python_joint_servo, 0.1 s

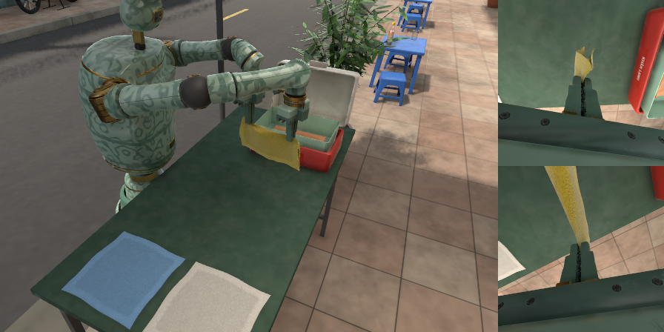R joints 117 15 -107 47 -106 113 -155, 637 -170 295, 0 1 -100, 53 85 1, 3. L joints 110 -5 -84 67 140 -122 83, 487 -79 294, 1 -1 -100, 54 84 0, 3. Torso joints 294. Base. Camera 642 -1116 854, -12 80 -59, 99 16 2
right.servo_j([2.037, 0.263, -1.863, 0.821, -1.852, 1.973, -2.701])
right.gripper.move(0.003)
left.servo_j([1.925, -0.095, -1.470, 1.174, 2.445, -2.126, 1.453])
left.gripper.move(0.003)
torso.move(0.294)
base.move(0.000, 0.000, 0.000)

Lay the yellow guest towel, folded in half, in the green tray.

right.servo_j([2.034, 0.246, -1.865, 0.798, -1.853, 1.976, -2.710])
right.gripper.move(0.001)
left.servo_j([1.922, -0.084, -1.470, 1.182, 2.448, -2.128, 1.452])
base.move(0.002, 0.004, 0.009)
